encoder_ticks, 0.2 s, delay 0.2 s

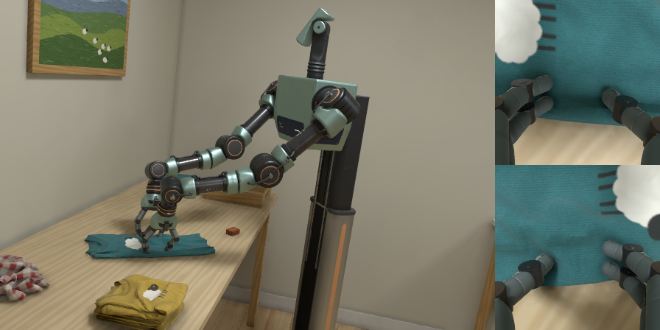R joints 39 -11 39 8 -73 4, 603 -61 25, 5 29 -96, 100 -1 5, 49, tips 0 -33 146, 12 33 147, -12 33 147. L joints 37 -10 42 9 -75 5, 602 74 26, 6 -29 -96, -100 -3 -5, 50, tips 0 34 145, 12 -33 147, -12 -33 147. Torso joints 824. Base. Camera 914 1556 646, -37 -91 -19, -93 35 12
2486,1926,2490,2143,1217,2096,49,0,-33,146,12,33,147,-12,33,147,2466,1939,2529,2150,1200,2099,50,0,34,145,12,-33,147,-12,-33,147,824,0,0,2048

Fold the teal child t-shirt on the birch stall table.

2500,1926,2452,2145,1241,2094,49,0,-33,146,12,33,147,-12,33,147,2478,1939,2497,2152,1221,2097,50,0,33,146,12,-33,147,-12,-33,147,824,0,0,2048
